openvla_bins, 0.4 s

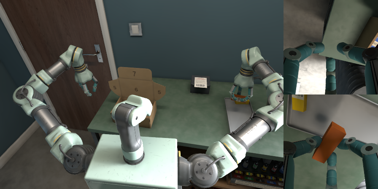R 519 16 963, 9 79 61, -40 59 -70, 27, tips 0 -26 146, 15 12 145, -15 11 145. L -293 -17 1027, 14 74 66, 82 -46 34, 26, tips 0 21 146, 18 -11 147, -18 -10 147. Base. Camera 1580, -9 -79 -61

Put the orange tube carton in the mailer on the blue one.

54 140 121 128 125 124 21 128 128 128 128 128 128 128 128 128 128 128 128 128 128 128 46 128 128 128 128 128 128 128 128 128 128 128 128
